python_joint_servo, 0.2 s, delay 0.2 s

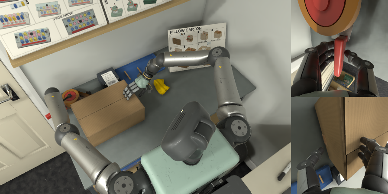R joints 104 31 -123 87 -33 30 66, 605 -57 128, -1 56 -83, -4 82 56, 95, tips 0 -52 146, 23 60 146, 0 61 146, -23 60 146. L joints 82 25 -99 31 -57 -1 110, 790 377 38, 37 8 -93, -91 -19 -38, 25, tips 0 22 145, 23 -19 147, 0 -20 146, -23 -19 146. Torso joints 737. Camera -100 259 1258, 49 -27 -83, -48 -88 1
right.servo_j([1.818, 0.541, -2.138, 1.520, -0.578, 0.532, 1.146])
right.gripper.move(0.095)
right.move_thumb(0.000, -0.052, 0.146)
right.move_index(0.023, 0.060, 0.146)
right.move_middle(0.000, 0.061, 0.146)
right.move_ring(-0.023, 0.060, 0.146)
left.servo_j([1.436, 0.429, -1.722, 0.537, -0.993, -0.020, 1.921])
left.gripper.move(0.025)
left.move_thumb(0.000, 0.022, 0.145)
left.move_index(0.023, -0.019, 0.147)
left.move_middle(0.000, -0.020, 0.146)
left.move_ring(-0.023, -0.019, 0.146)
torso.move(0.737)

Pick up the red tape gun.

right.servo_j([1.817, 0.521, -2.148, 1.515, -0.594, 0.519, 1.154])
right.gripper.move(0.092)
right.move_index(0.023, 0.055, 0.147)
right.move_middle(0.000, 0.058, 0.147)
right.move_ring(-0.023, 0.054, 0.147)
left.servo_j([1.436, 0.424, -1.724, 0.527, -0.993, -0.016, 1.918])
left.gripper.move(0.003)
left.move_thumb(0.000, -0.005, 0.133)
left.move_index(0.023, -0.003, 0.142)
left.move_middle(0.000, -0.005, 0.142)
left.move_ring(-0.023, -0.005, 0.141)
